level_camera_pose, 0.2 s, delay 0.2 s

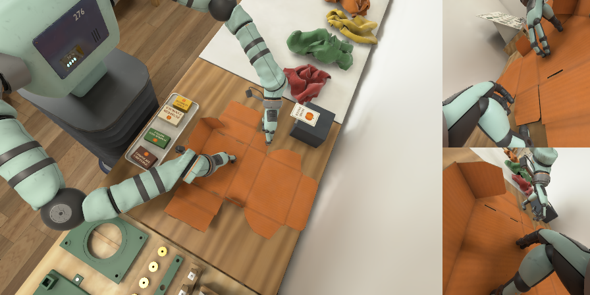R 35 768 251, 3 100 1, 88 -3 48, 81, tips 14 -10 102, 18 88 105, 4 90 105. L 202 770 363, 1 98 -21, -6 21 98, 29, tips 13 -11 91, 13 -68 91, 5 -37 62. Base. Camera 780, 5 92 38, 100 -6 0
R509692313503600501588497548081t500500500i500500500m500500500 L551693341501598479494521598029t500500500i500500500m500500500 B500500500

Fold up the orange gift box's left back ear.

R508695313503600501588496548071t504504501i500501500m501496501 L551696338501598479496521598029t501501499
